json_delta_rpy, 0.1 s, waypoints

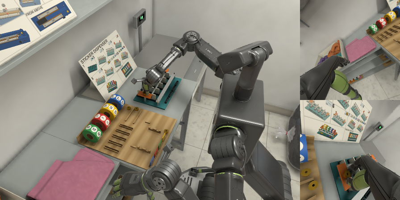R 500 -230 861, -1 -1 -100, 56 -83 0, 9, tips 13 35 123, 19 64 126, 6 55 122, -10 43 56, -22 41 51. L 310 440 1020, -1 0 -100, -100 0 1, 96, tips 15 12 123, 21 -106 124, 4 -106 125, -13 -107 122, -28 -104 102. Base. Camera 147 783 1792, 23 -70 -68, -95 -31 0

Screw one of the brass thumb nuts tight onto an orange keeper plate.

{"right": {"position": {"x": 1.0, "y": 2.2, "z": -0.1}, "rotation": {"roll": 0.2, "pitch": 0.0, "yaw": 0.0}, "grip": 0.01, "thumb": {"thumb_x": 11.4, "thumb_y": 30.2, "thumb_z": -14.6}, "index": {"index_x": 0.7, "index_y": -23.9, "index_z": -9.5}, "middle": {"middle_x": -0.8, "middle_y": -4.8, "middle_z": -1.8}, "ring": {"ring_x": 0.6, "ring_y": -1.4, "ring_z": 0.5}, "little": {"little_x": 0.4, "little_y": 0.0, "little_z": -0.1}}, "left": {"position": {"x": -0.5, "y": -0.2, "z": 0.1}, "rotation": {"roll": 0.2, "pitch": -0.5, "yaw": 0.1}}, "base": {"forward": 0.2, "left": -0.5, "turn_left": 0.0}}
